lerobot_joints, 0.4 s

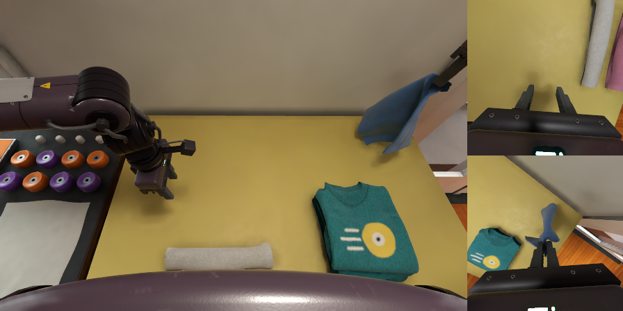R joints 137 53 -136 71 -84 25 61, 546 -470 1097, 14 -1 -99, 62 -78 9, 6. L joints 104 51 -112 127 -70 2 74, 374 157 911, 0 -11 -99, -100 1 0, 45. Torso joints 717. Base. Head 0 56. Camera 127 -1 1416, 55 0 -83, 0 -100 0
{"right_j1.pos": 136.9, "right_j2.pos": 52.9, "right_j3.pos": -136.5, "right_j4.pos": 71.0, "right_j5.pos": -84.2, "right_j6.pos": 25.0, "right_j7.pos": 61.2, "right_grip.pos": 6, "left_j1.pos": 104.3, "left_j2.pos": 51.3, "left_j3.pos": -111.6, "left_j4.pos": 126.6, "left_j5.pos": -70.5, "left_j6.pos": 2.5, "left_j7.pos": 73.6, "left_grip.pos": 41, "t1.pos": 717.2, "forward.pos": 0.0, "left.pos": 0.0, "turn_left.pos": 0.0, "pan.pos": 0.0, "tilt.pos": 56.1}

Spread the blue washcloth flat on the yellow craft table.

{"right_j1.pos": 142.4, "right_j2.pos": 46.9, "right_j3.pos": -137.2, "right_j4.pos": 77.0, "right_j5.pos": -84.0, "right_j6.pos": 29.6, "right_j7.pos": 60.4, "right_grip.pos": 6, "left_j1.pos": 104.3, "left_j2.pos": 51.3, "left_j3.pos": -111.6, "left_j4.pos": 126.6, "left_j5.pos": -70.4, "left_j6.pos": 2.4, "left_j7.pos": 73.6, "left_grip.pos": 41, "t1.pos": 717.5, "forward.pos": -0.1, "left.pos": 0.0, "turn_left.pos": 0.0, "pan.pos": 0.0, "tilt.pos": 56.1}
